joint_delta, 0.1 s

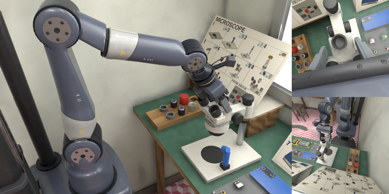R joints 17 7 100 10 44 -18, 490 -101 259, 51 -3 -86, -6 -100 0, 68. Torso joints 408. Base. Camera -2 -611 766, 34 75 -57, 89 -45 -6

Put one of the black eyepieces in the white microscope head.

R471456488474556539500 B500500500
